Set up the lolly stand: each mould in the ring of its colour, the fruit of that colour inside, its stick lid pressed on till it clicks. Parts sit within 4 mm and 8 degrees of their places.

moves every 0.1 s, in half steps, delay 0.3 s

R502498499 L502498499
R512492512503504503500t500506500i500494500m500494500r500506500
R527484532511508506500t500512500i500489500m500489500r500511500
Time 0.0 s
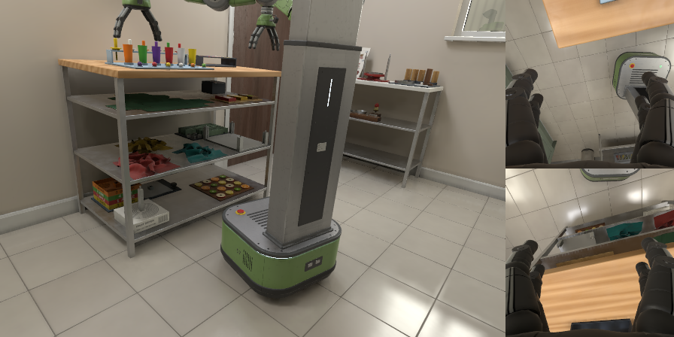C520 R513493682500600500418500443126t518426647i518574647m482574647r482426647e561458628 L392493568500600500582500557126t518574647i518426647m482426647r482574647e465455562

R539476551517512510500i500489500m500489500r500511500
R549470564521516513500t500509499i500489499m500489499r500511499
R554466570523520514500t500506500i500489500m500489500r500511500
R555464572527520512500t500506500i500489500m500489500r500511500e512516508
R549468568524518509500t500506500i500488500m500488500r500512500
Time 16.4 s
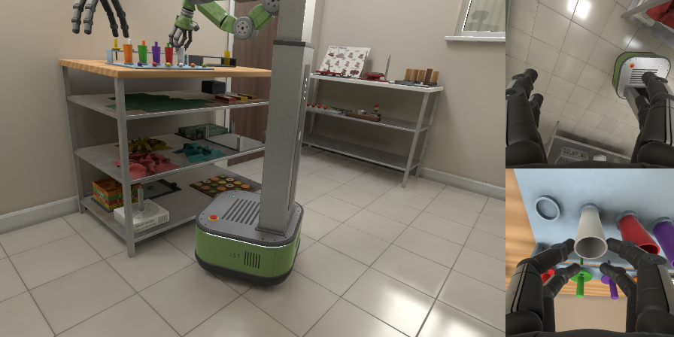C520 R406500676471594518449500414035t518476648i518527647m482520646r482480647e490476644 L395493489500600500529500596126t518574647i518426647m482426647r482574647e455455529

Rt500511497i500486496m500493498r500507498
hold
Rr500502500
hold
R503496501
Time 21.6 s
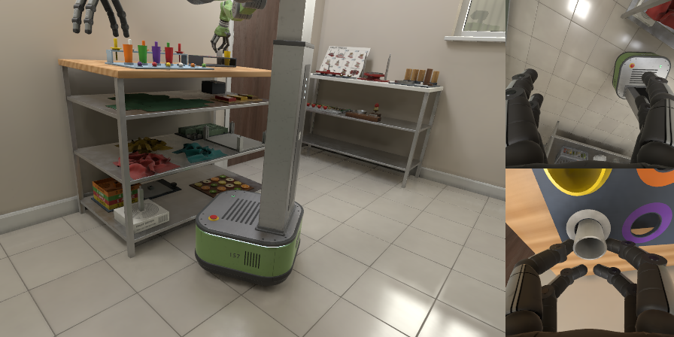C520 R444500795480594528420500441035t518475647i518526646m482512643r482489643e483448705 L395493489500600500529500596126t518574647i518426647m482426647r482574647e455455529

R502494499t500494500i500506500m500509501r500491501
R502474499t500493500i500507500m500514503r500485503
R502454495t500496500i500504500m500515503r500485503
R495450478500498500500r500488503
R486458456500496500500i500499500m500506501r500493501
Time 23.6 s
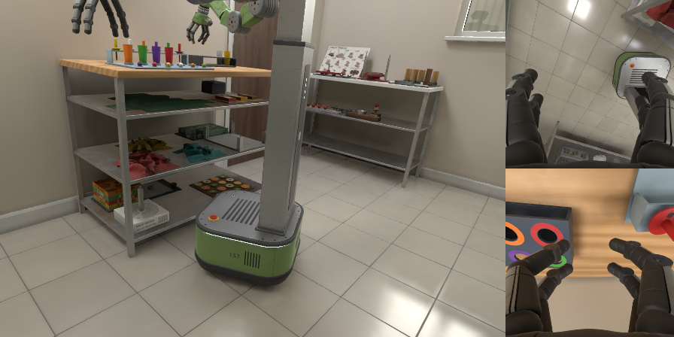C520 R419490727474594524433500426049t518468647i518532646m482532647r482468646e481468665 L394493489500600500529500596126t518574647i518426647m482426647r482574647e455455529

R460502395498490501500
R462500397498490501500
R462500397498490501500
R462500397498490501500
R462500397500490500500
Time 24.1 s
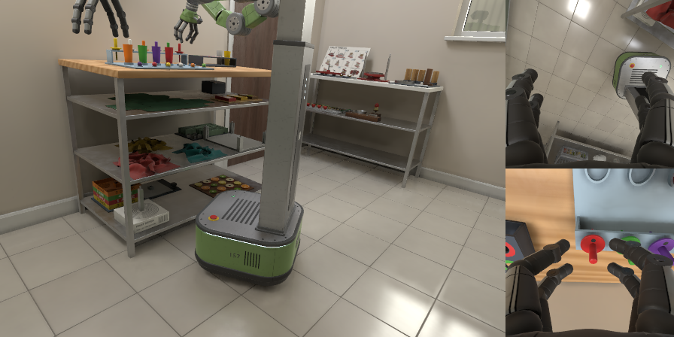C520 R408490699473594521440500420049t518468647i518532646m482532647r482468646e482471653 L394493489500600500529500596126t518574647i518426647m482426647r482574647e455455529

R463504398500492500500
R464508406498492501500
R475518432
R487524460498496501500
R495516483498496501500
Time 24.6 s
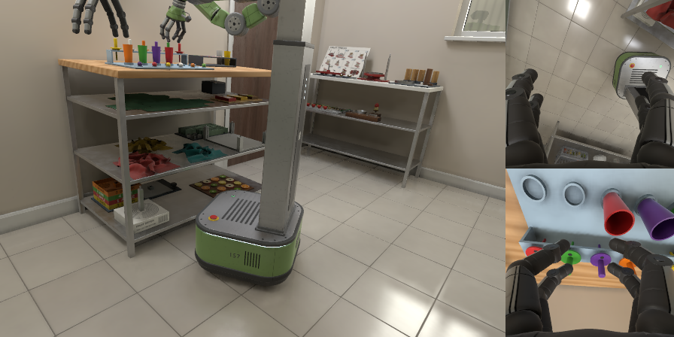C520 R396491668471594519447501415049t518468647i518532646m482532647r482468646e479472644 L394493489500600500529500596126t518574647i518426647m482426647r482574647e455455529

hold
hold
hold
R506518504t500503500i500498500m500497500r500503500
R509534505t500509500i500492500m500492500r500508500
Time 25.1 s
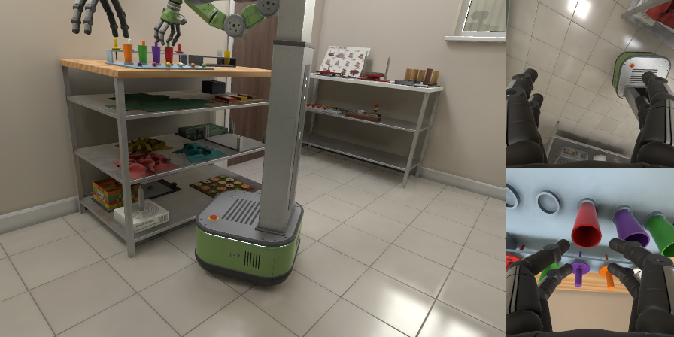C520 R394495663471594518449500414049t518468647i518532646m482532647r482468646e479474642 L394493489500600500529500596126t518574647i518426647m482426647r482574647e455455529

R506528504t500512500i500489500m500488500r500512500
R503514503t500512500i500489500m500488500r500512500
Rt500501500i500498500m500499500r500501500
Rt500503498i500494498m500498498r500502498
Rt500507497i500488496m500494497r500505497
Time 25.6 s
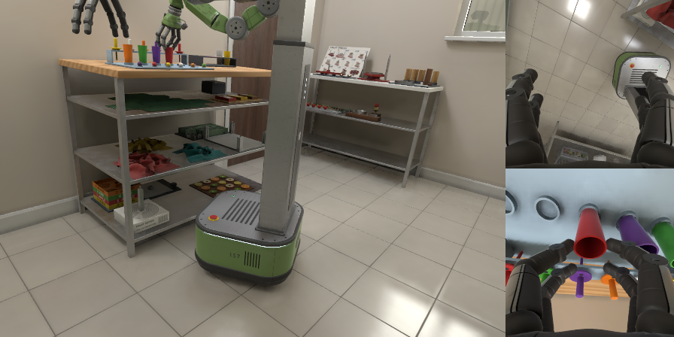C520 R395500663471594517449500414035t518476647i518527647m482523647r482478647e481476642 L394493489500600500529500596126t518574647i518426647m482426647r482574647e455455529

Rt500510497i500487496m500490497r500509497
Rt500509497m500492498
Rt500511497i500486497m500494499r500506499
Ri500486496m500497499r500504499
hold
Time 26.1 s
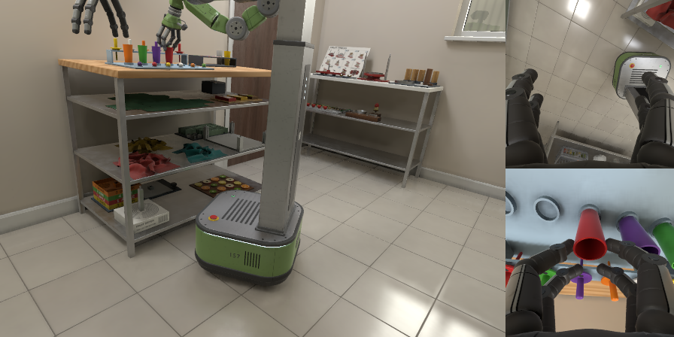C520 R395500663471594517449500414034t518476647i518526646m482515644r482484644e481476642 L394493489500600500529500596126t518574647i518426647m482426647r482574647e455455529

R503496501
R503480501
R502462506
R509458522
R518460542
R526460565
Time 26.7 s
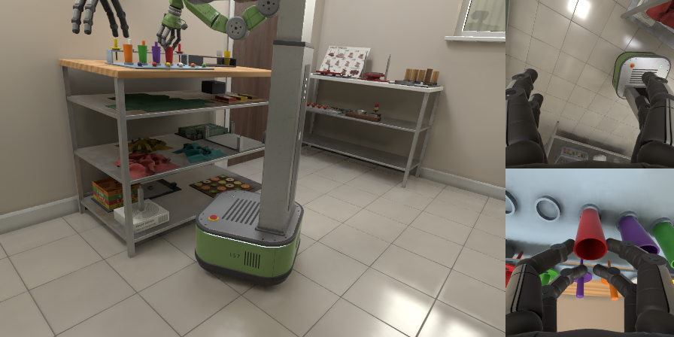C520 R395499663471594517449500414034t518477647i518526646m482512643r482489643e481476642 L394493489500600500529500596126t518574647i518426647m482426647r482574647e455455529

R532460584
R535462592
R535464592
R534468590
R534474590
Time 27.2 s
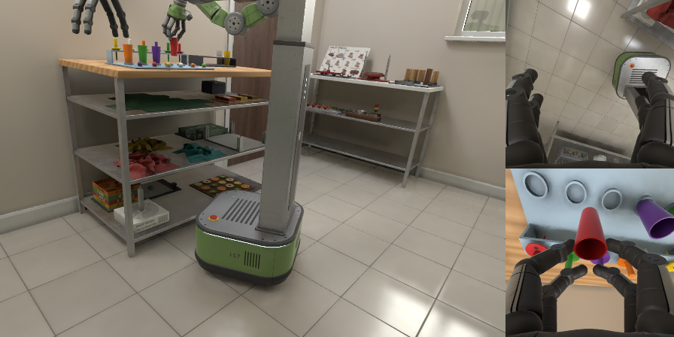C520 R400487679470594517449500414034t518477647i518526646m482511643r482489643e480470648 L394493489500600500529500596126t518574647i518426647m482426647r482574647e455455529

R535484592
R536494595
R537502597
R538502599
R538502599
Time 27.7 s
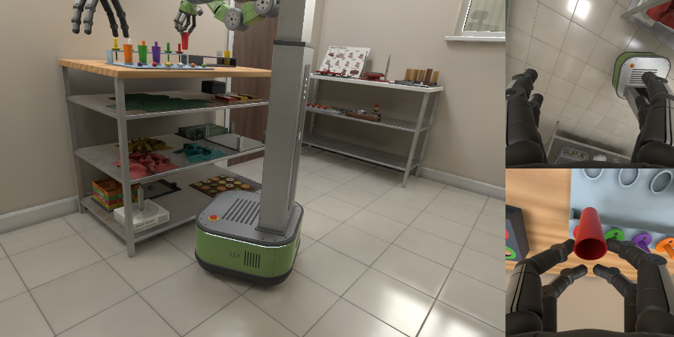C520 R409481704470594517449499414034t518477647i518526646m482511643r482489643e479466658 L394493489500600500529500596126t518574647i518426647m482426647r482574647e455455529

R537504597
R538504595
R539504596
R538506593
R532510584
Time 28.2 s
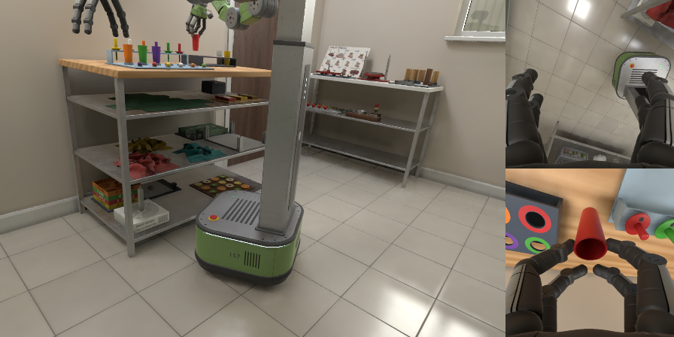C520 R417482728471594517449499414033t518477647i518526646m482511643r482489643e479464669 L395493489500600500529500596126t518574647i518426647m482426647r482574647e455455529

R524516561
R517520539
R509514516
hold
hold
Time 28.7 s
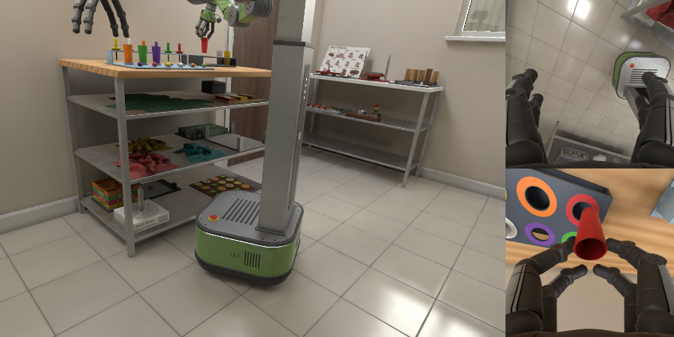C520 R426485751471594517449499414033t518477647i518526646m482511643r482489643e480460682 L395493489500600500529500596126t518574647i518426647m482426647r482574647e455455529

hold
hold
hold
R499498498
hold
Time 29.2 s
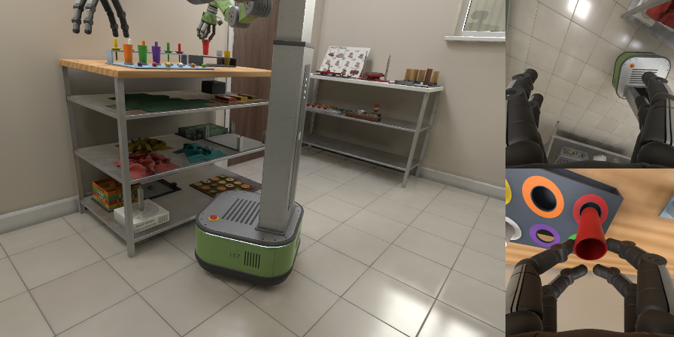C520 R427487753471594517449500414033t518477647i518526646m482511643r482489643e481461682 L395493489500600500529500596126t518574647i518426647m482426647r482574647e455455529

R501498497
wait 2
R504516498
R504534498
R503544497
R501546497
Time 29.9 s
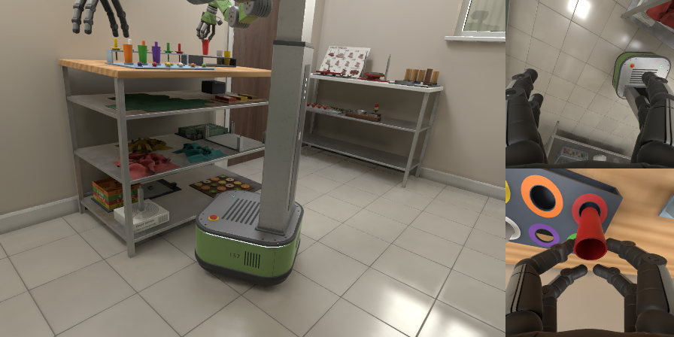C520 R426487753471594517449500414033t518477647i518526646m482511643r482489643e480461682 L395493489500600500529500596126t518574647i518426647m482426647r482574647e455455529

R501542497
R502532499
R502516499
hold
hold
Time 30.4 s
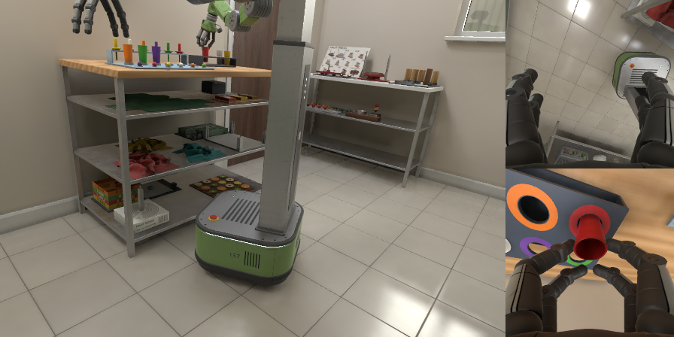C520 R427498753471594517449500414033t518477647i518526646m482511643r482489643e482466680 L395493489500600500529500596126t518574647i518426647m482426647r482574647e455455529

R502500499t500508498i500489497
R502502499t500503499i500496499
Rt500499500i500501500m500501500r500499500
Rt500499500i500501500m500502500r500498500
Rt500498500i500502500m500503500r500497500
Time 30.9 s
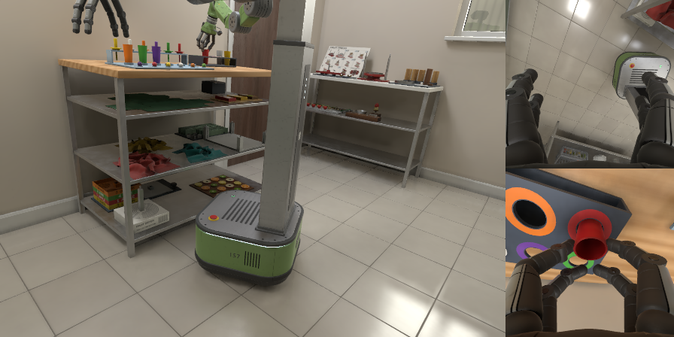C520 R427500753471594517449500414034t518476647i518526646m482511643r482489643e482467679 L395493489500600500529500596126t518574647i518426647m482426647r482574647e455455529

R502494499t500498500i500502500m500503500r500497500
R502478499t500494500i500506500m500509501r500491501
R500458496t500493500i500507500m500515503r500485503
R497452482t500495500i500505500m500515503r500485503
R487456464i500501500m500511502r500488502
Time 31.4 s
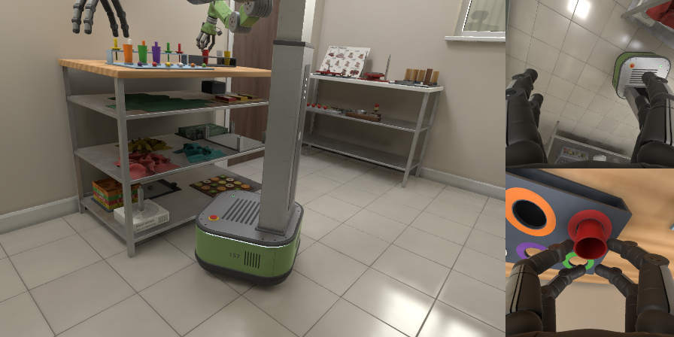C520 R427499753470594517449500414041t518473647i518530646m482515643r482485643e482466680 L395493489500600500529500596126t518574647i518426647m482426647r482574647e455455529

R475470437i500498500m500506501r500493501
R464482415i500498500m500504501r500496501
R458490403
R459492400
R459494400
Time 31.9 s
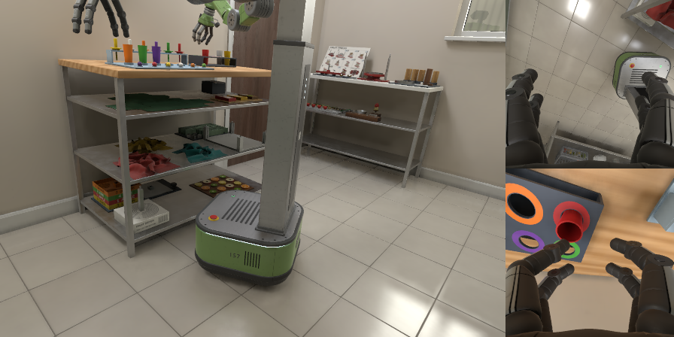C520 R423490743470594518449500414050t518468647i518533646m482530646r482469646e481465677 L395493489500600500529500596126t518574647i518426647m482426647r482574647e455455529

R459494400
R457496401
R457500401
R458502403
R460504402
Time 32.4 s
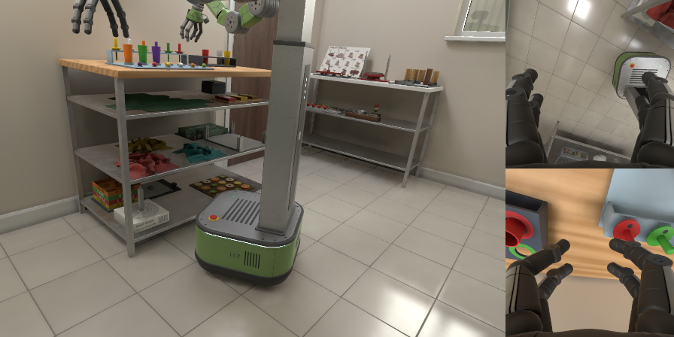C520 R411488716471594518449500414049t518468647i518533646m482532647r482468647e479469663 L395493489500600500529500596126t518574647i518426647m482426647r482574647e455455529

R460504402
R460504402
R460504402
R459504400
R459504400
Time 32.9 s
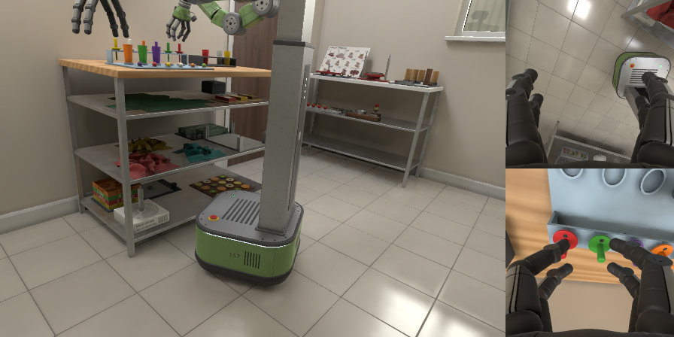C520 R400489689471594518449501414049t518468647i518533646m482532647r482468647e478471652 L394493489500600500529500596126t518574647i518426647m482426647r482574647e455455529

R458504403
R461506408
R465510413
R475518437
R486524462
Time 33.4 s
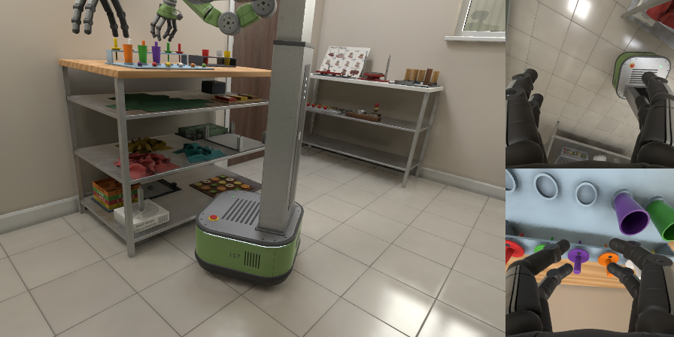C520 R388490662471594518449501414049t518468647i518533646m482532647r482468647e472472643 L394493489500600500529500596126t518574647i518426647m482426647r482574647e455455529

R496516485
hold
hold
hold
hold
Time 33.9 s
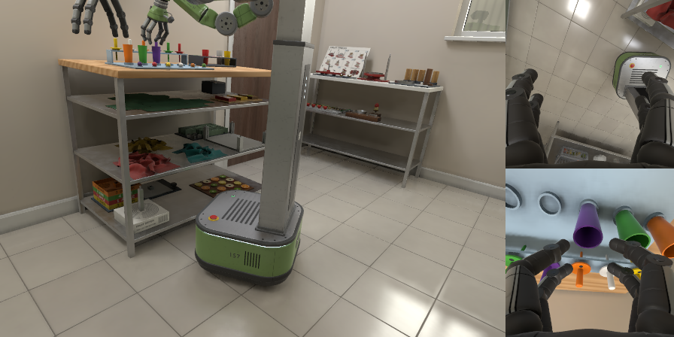C520 R383495650471594518449500414049t518468647i518533646m482532647r482468647e469473638 L394493489500600500529500596126t518574647i518426647m482426647r482574647e455455529

hold
R503500503
hold
hold
hold
R502518504t500506500i500495500m500494500r500506500
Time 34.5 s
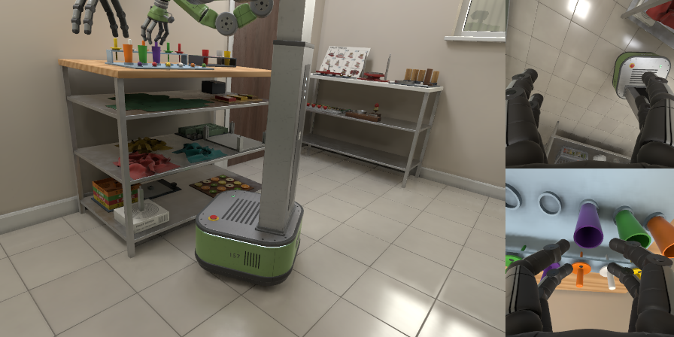C520 R383495650471594518449500414049t518468647i518533646m482532647r482468647e469473639 L394493489500600500529500596126t518574647i518426647m482426647r482574647e455455529

R502534504t500512500i500489500m500489500r500511500
R502528504t500513500i500488500m500488500r500512500
R503512501t500508500i500488500m500489500r500511500
Rt500502499i500496499m500498499r500502499
Rt500506497i500491497m500496498r500504498
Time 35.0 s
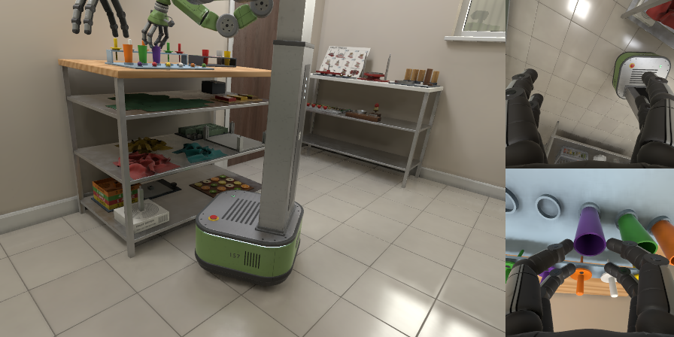C520 R383500650471594517449500414035t518476647i518527647m482524647r482476647e470475639 L394493489500600500529500596126t518574647i518426647m482426647r482574647e455455529

Rt500510496i500486495m500493496r500507496
hold
Rt500512497i500484496m500492498r500508498
hold
R503500501r500503500
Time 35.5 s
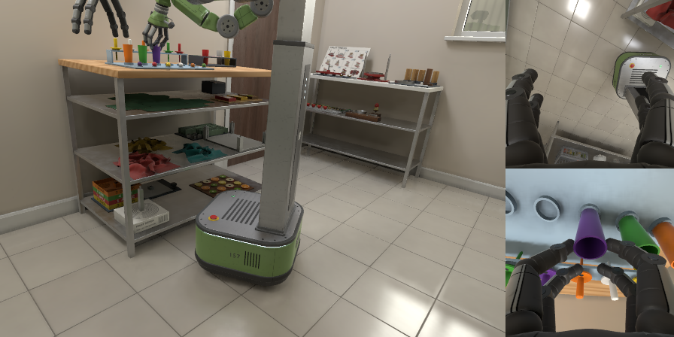C520 R383500650471594517449500414034t518476647i518526647m482516644r482484644e471475639 L394493489500600500529500596126t518574647i518426647m482426647r482574647e455455529

hold
R503498501
R503480501
R504462505
R513456520
R526460541
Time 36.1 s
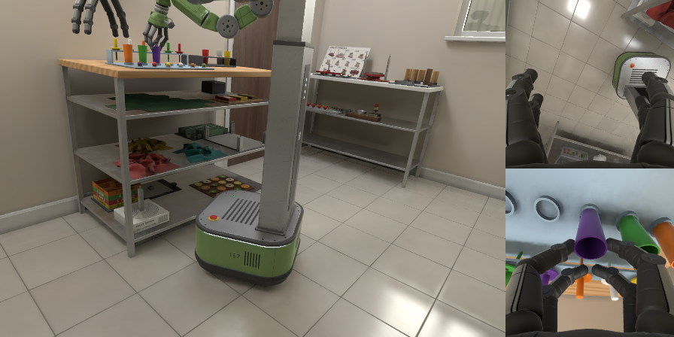C520 R383500650471594517449500414033t518477647i518526647m482510643r482490643e471475639 L395493489500600500529500596126t518574647i518426647m482426647r482574647e455455529

R540466563
R548470582
R552474591
R551474594
R548474592
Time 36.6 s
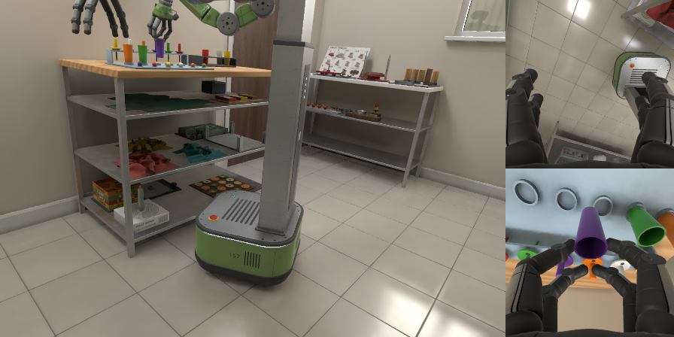C520 R388490658470594517449500414034t518477647i518526647m482510643r482490643e472472641 L394493488500600500529500596126t518574647i518426647m482426647r482574647e455455529

R546474593
R546476593
R545478596
R544482597
R542484597
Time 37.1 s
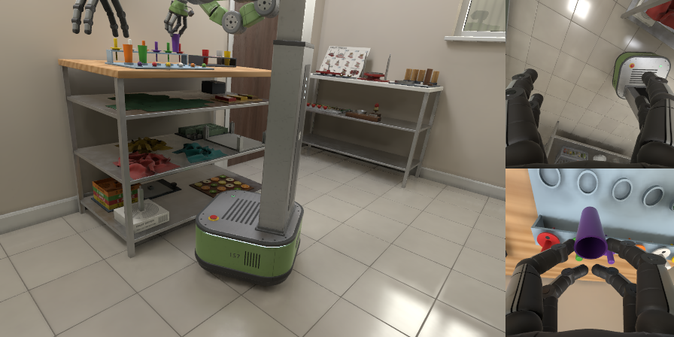C520 R400483683470594517449499414034t518477647i518526647m482510643r482490643e477470650 L394493489500600500529500596126t518574647i518426647m482426647r482574647e455455529

R540488598
R538488599
R536490600
R536490600
R534488601
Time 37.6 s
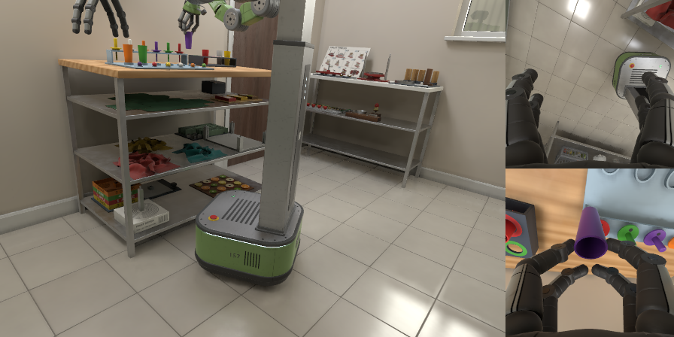C520 R411479709470594517449499414034t518477647i518526647m482510643r482490643e478466660 L395493489500600500529500596126t518574647i518426647m482426647r482574647e455455529

R533488601
R530492600
R528494601e500464556 Le500502500
R526496602e499462559
R524498601e496466563
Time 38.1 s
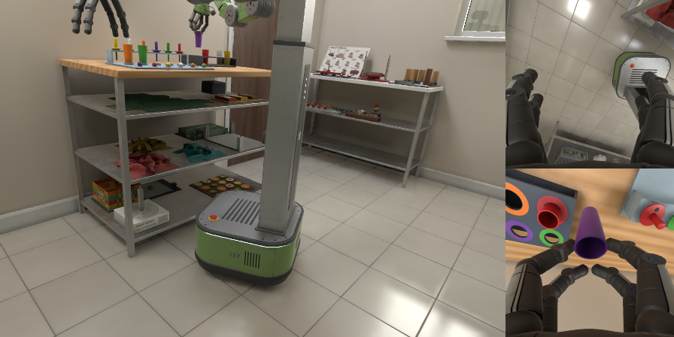C520 R420477737471594517449499414034t518477647i518526647m482510643r482490643e478460675 L395493489500600500529500596126t518574647i518426647m482426647r482574647e455455529

R520504598e498466562
R518506592
R515524581
R511540567
R508542549
